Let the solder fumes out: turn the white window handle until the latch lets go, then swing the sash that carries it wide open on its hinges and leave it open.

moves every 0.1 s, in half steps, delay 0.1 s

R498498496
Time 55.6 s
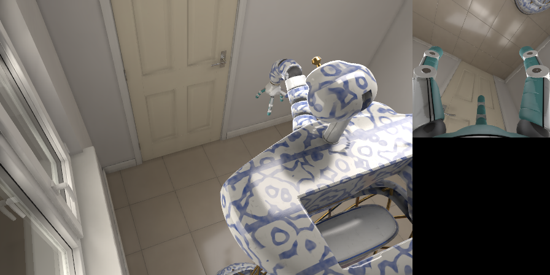C552 R607823569500600500407500464142t500418647i571541647m429541647e624761506

R482494495503502499500
R456488494506504502500
R424480486510506502500e492508490
R404476477517508504500
R389472467523510506500
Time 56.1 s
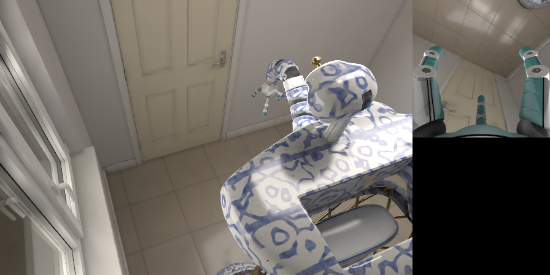C552 R601822569499600503406501465142t500418647i571541647m429541647e623761505

R382470457526510511500
R380470446529510515500
R384472439531510519500
R386470436531508522500
R394474431530508523500
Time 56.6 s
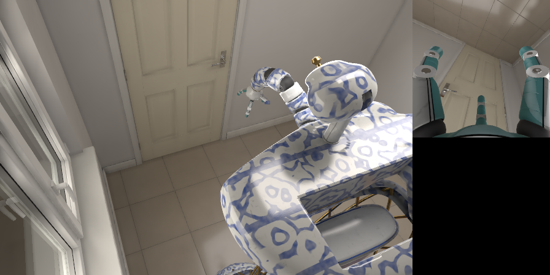C552 R574815559493597525404499473142t500418647i571541647m429541647e625763498

R397476431529506525500
R399476428525506527500e497552466
R400474426524504529500e489560463
R400470423522504532500
R398468419519504533500
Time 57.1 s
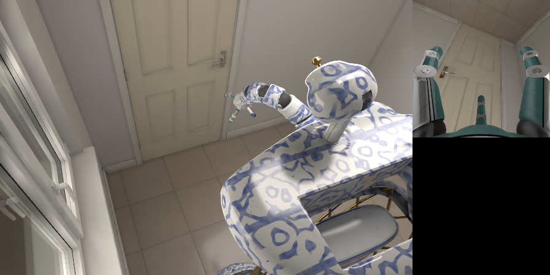C552 R552810545478587544404487477142t500418647i571541647m429541647e626769490

R396470415513504531500
R397470414505504528500
R398472412497504525500e454500482
R401474412491506523500e446490490
R400472409487506522500e441482493
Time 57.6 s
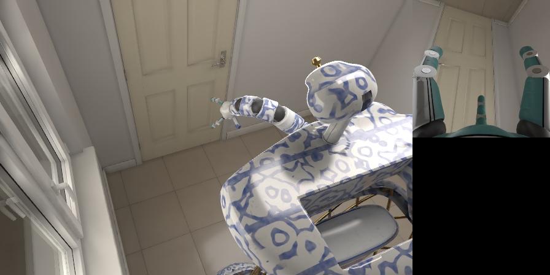C552 R532805529464578551407471479142t500418647i571541647m429541647e617775483

R401474407484508523500e437482493
R401474407482508522500e431486491
R404474407481508521500e431478494
R405474405481508521500e429482490
R405474405479510520500e423488485
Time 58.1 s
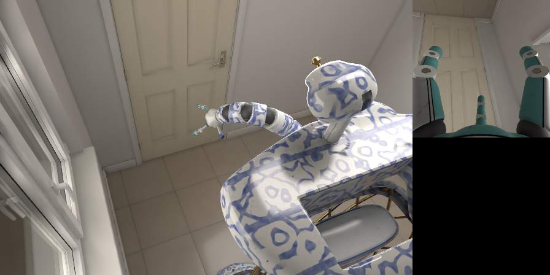C552 R509799507453577543413453490142t500418647i571541647m429541647e604771481

R406474403479510520500e419494480
R405474402479508517500e421492477
R408476402479506520500e432480479
R409476400475504522500e433490478
R410478401475500526500e443512473
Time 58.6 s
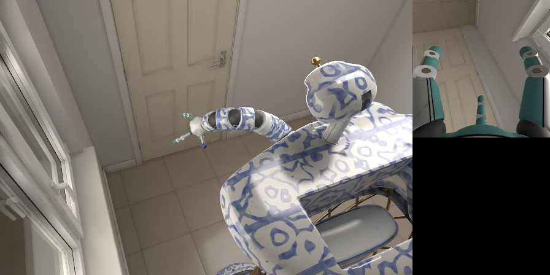C552 R491794489446576536419442503142t500418647i571541647m429541647e587768477

R411478400472496529500e450530470
R415480402471492531500e460540470
R418480404470488533500e471544472
R422480409470484536500e477548474
R424484413472482537500e483556471
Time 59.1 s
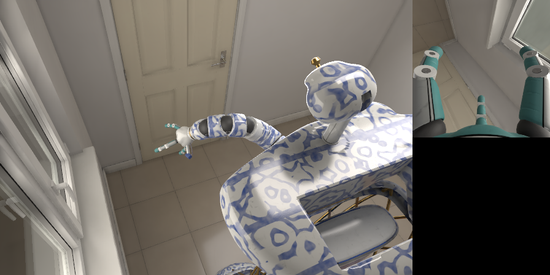C552 R472789467430569519432428515142t500418647i571541647m429541647e576773470

R426484414472482537500e484556470
R427484415475482536500
R427482415475480536500
R427484415477480537500
R424486413477480537500
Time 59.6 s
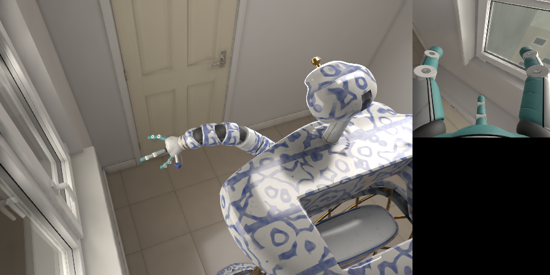C552 R453785446413549493451416524142t500418647i571541647m429541647e571784463

R422486409477480537500e464560450
R421486404478480536500e454556444
R418486401476482534500e447554436
R415486397477484533500e438552425
R415486397479488530500e432546419
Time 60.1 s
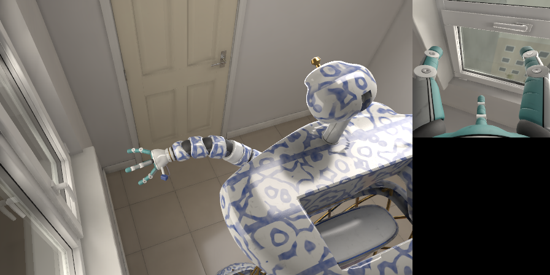C552 R436781426406523473469411534142t500418647i571541647m429541647e561796452

R415486395480490525500e427536413
R417488396482492522500e423528410
R424486406486494517500
R435488421489496512500
R459490447493498507500
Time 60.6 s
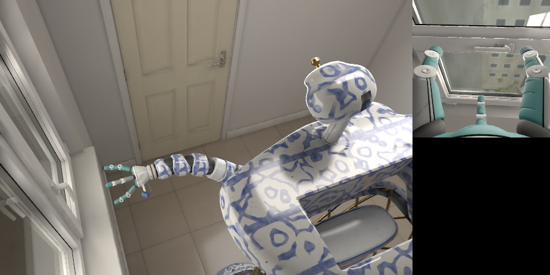C552 R419778404407503464480413545142t500418647i571541647m429541647e546803434

R481496472
hold
hold
R501500498
hold
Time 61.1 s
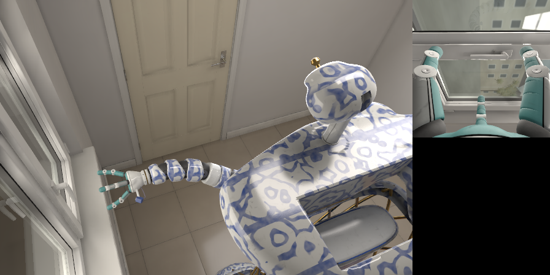C552 R415777399407500464482414547142t500418647i571541647m429541647e541804428

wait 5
R502498497
hold
hold
hold
R471502489t500509500i492495500m508495500
R440504481t500512500i490494500m510494500
R410504469t500511500i490495500m510495500
R399500464t500508499i491495499m509495499
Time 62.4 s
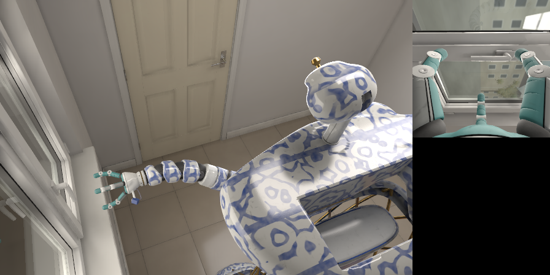C552 R411778398407500463481414547132t500426647i564537647m436537647e537803426

R401502463t500506500i491495500m509495500
R409498466t500505500i491494500m509494500
R423498471t500506500i490494500m510494500
R435498474t500507500i490494500m510494500
R449494479t500508500i490494500m510494500
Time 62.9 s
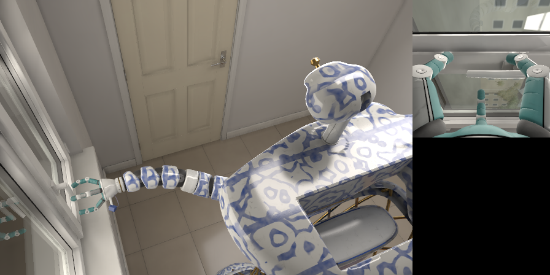C552 R390778391407500463481414547104t500436647i550529647m450529647e520796415

R461498483t500508500i490494500m510494500
R476496488t500508500i490494500m510494500
Rt500508500i489494500m511494500
Rt500509500i489494500m511494500
Rt500511500i489494500m511494500
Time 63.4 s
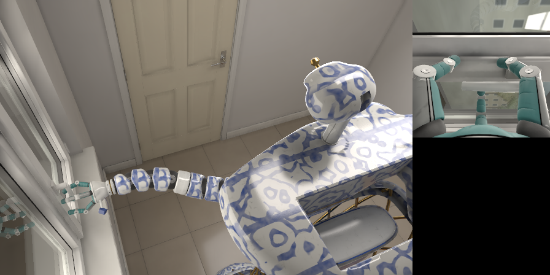C552 R382778388407500463482414547069t500450647i534519647m466519647e513791411

Rt500512500i489494500m511494500
Rt500512500i489494500m511494500
Rt500512500i489494500m511494500
Rt500512500i489493500m511493500
Rt500513500i495497500m505497500
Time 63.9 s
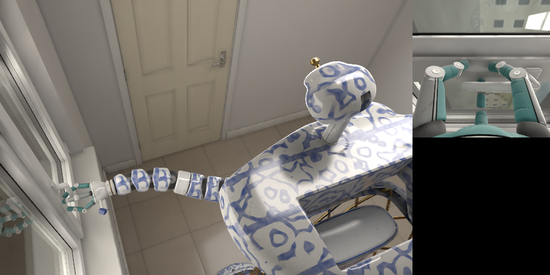C552 R382778388407500464482414547033t500468647i518511647m482511647e513791411

Rt500513499i494497499m506497499
Rt500513499i496498499m504498499
R501498498502500501500t500503498i493496497m507496497
R502496497509500504500t500509495i483490491m517490491
R503496495519500508500t500502500i497498499m503498499
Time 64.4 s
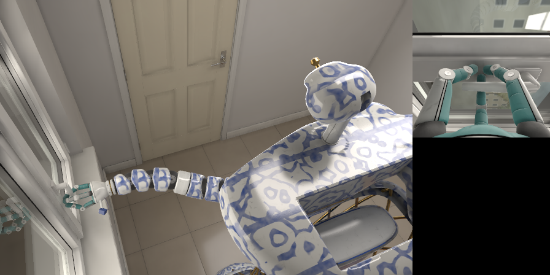C552 R382778388407500464482413547011t500484646i511506646m489506646e513791411

R505496493531500512500t500511496i489493493m511493493
R506496492539500515500t500518491i479489483m522489483
R507494490543500515500t500519488i476488479m525487479
R508494489545500516500t500513493i482491487m520491486
R506492487543500518500t500506497i490495494m512495493
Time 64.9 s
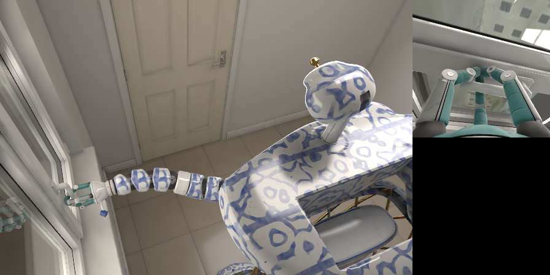C552 R382778387407501464490403524000t500492643i504502642m493501643e513792411

R507492486545500519500t500499500i498499499m505500498
R506490487545500519500t500498501i501501500m503502499
R506492492546500518500t500503499i495497497m510499496
R503492502546500518500t500508496i489494493m518497491
R499494512546500518500t500511494i487492490m523496488
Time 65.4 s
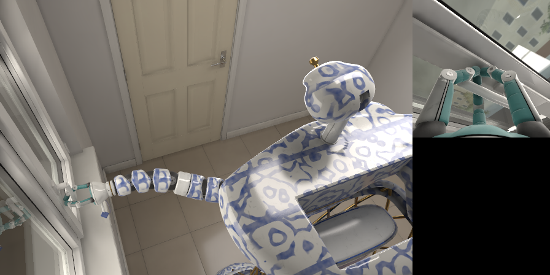C552 R382778386407500463503400492003t500490644i504502643m486497645e513792410

R495492525548500519500t500510495i489493492m525498489
R488492538550502520500t500508496i492493493m526501489
R486488549553502522500i492492494
R487484547554500523500
R487480550556500522500
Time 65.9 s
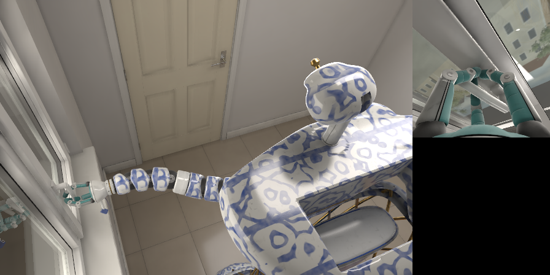C552 R381779389407500464514408463005t500492643i500503641m481493644e512791411

R488476545556500522500
R488472545557500523500
R490468542557500523500
R490464542557500523500t500507497i493493494m527502491
R491462538556498522500
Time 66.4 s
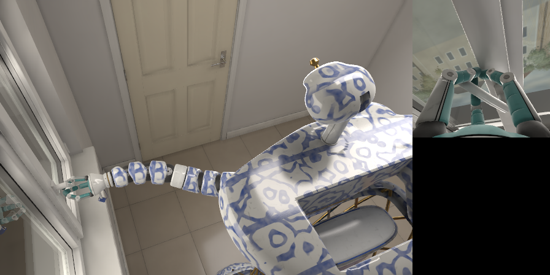C552 R378778396407500464524425438005t500492643i500503642m481493644e510788416

R492458536556498522500
R493450534557500523500t500506497i494493495m526503491
R494448530557500523500i495494496m524503492
R495448525557500523500t500505498i497495497m523504493
R497450518557500520500t500505498
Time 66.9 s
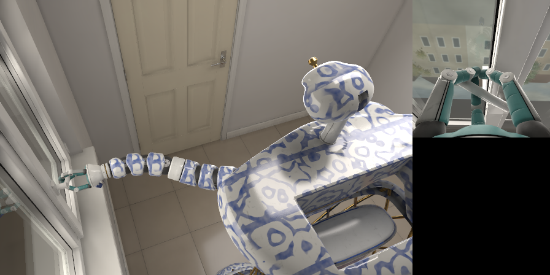C552 R375772404407500464533456416004t500490644i500503642m483494644e507784421

R500450514557500520500i497496497m520504494
R499448512557500520500t500504498i498496497m520505494
R502448508554498520500i498497498m519505495
R502448504552498519500i498497498
R503452499546498518500m520505494
